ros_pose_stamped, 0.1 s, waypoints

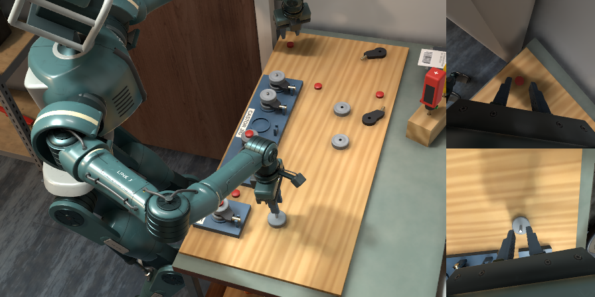R 491 -183 92, 11 -2 -99, -18 -98 0, 24. L 513 521 70, -10 30 -95, 95 31 -1, 37. Base. Camera 598 -1096 1390, -15 64 -75, 99 9 -12
right_pose: {position: {x: 0.4911, y: -0.1828, z: 0.0923}, orientation: {x: 0.994, y: -0.092, z: 0.055, w: 0.004}}
right_gripper: {position: 0.0235}
left_pose: {position: {x: 0.5129, y: 0.5214, z: 0.0697}, orientation: {x: -0.580, y: -0.799, z: -0.091, w: 0.131}}
left_gripper: {position: 0.0368}
base: {forward: 0.0000, left: 0.0000, turn_left: 0.000}

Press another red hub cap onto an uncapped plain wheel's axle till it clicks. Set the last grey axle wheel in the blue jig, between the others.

right_pose: {position: {x: 0.4907, y: -0.1824, z: 0.0914}, orientation: {x: 0.994, y: -0.092, z: 0.055, w: 0.004}}
left_pose: {position: {x: 0.5129, y: 0.5214, z: 0.0657}, orientation: {x: -0.577, y: -0.801, z: -0.092, w: 0.132}}
base: {forward: 0.0001, left: 0.0002, turn_left: 0.000}
